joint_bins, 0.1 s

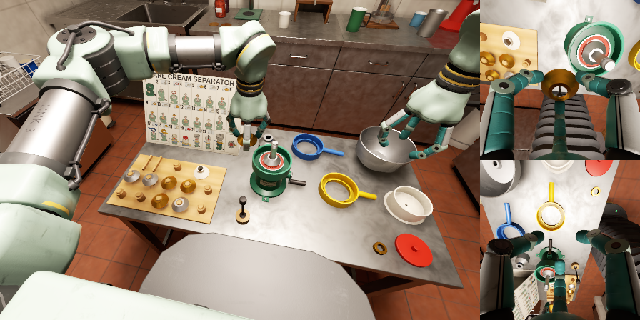R joints 109 50 -99 97 -116 115 35, 503 -300 1069, 0 0 -100, -89 45 0, 54, tips 0 -35 147, 30 17 147, -30 17 146. L joints 99 21 -95 92 -116 106 -18, 515 70 1009, 0 0 -100, 59 -81 -1, 53, tips 0 34 147, 30 -18 147, -30 -18 146. Torso joints 381. Base. Head 11 50. Camera 103 13 1411, 63 12 -77, 19 -98 0

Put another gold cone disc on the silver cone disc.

128 128 128 128 128 128 128 97 128 128 128 128 128 128 128 128 128 126 116 127 114 128 127 126 69 128 128 128 127 129 128 128 128 128 128 128 128 128 128 128
